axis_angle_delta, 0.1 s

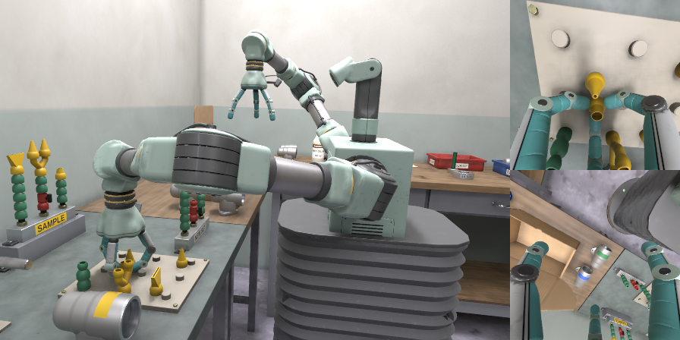R 358 -284 334, 0 0 -100, 0 100 0, 142, tips 0 -82 147, 71 41 147, -71 41 147. L 540 293 15, 0 0 -100, -81 -59 0, 21, tips 0 22 133, 15 -8 134, -15 -8 134. Base. Camera 170 951 384, 14 -97 -19, -99 -15 3

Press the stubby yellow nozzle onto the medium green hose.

right position: 0.0 0.0 0.0
left position: -0.1 -0.3 3.0; gripper: 0.5; thumb: 0.0 -0.6 -0.5; index: -0.9 0.5 -0.8; middle: 1.0 0.5 -0.8
base: 0.0 0.0 0.0
